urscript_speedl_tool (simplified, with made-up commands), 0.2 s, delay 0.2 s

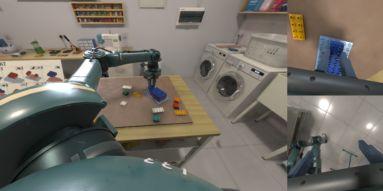R 485 230 -183, 0 100 0, 71 0 -71, 110. L 58 393 558, 1 100 0, 82 -1 58, 25. Base. Head 45 41. Camera 459, 0 66 75, 100 0 0

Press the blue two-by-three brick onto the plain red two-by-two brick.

right: speedl(in_tool([0.000, 0.000, 0.000, 0.00, 0.00, 0.00]), a=5)
right: rq_move(0)
left: speedl(in_tool([-0.002, 0.002, -0.055, 0.00, 0.00, 0.00]), a=5)
left: rq_move(255)
set_base([0.000, 0.000, 0.00])
set_head([0.00, 0.00])
